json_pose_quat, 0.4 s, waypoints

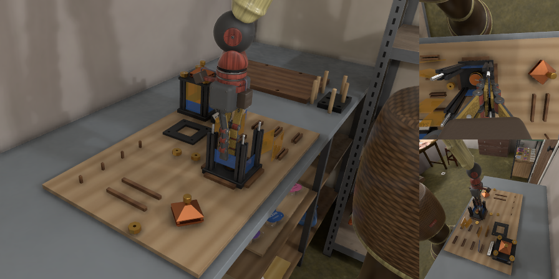R 431 282 88, -1 0 -100, -15 99 0, 2. Camera -21 871 546, 56 -66 -50, -74 -67 5
{"arm": {"position": [0.431, 0.282, 0.088], "rotation": [0.005, 0.076, -0.997, 0.001], "gripper": 0.002}}

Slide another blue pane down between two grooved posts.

{"arm": {"position": [0.430, 0.282, 0.064], "rotation": [0.002, 0.076, -0.997, 0.000], "gripper": 0.000}}
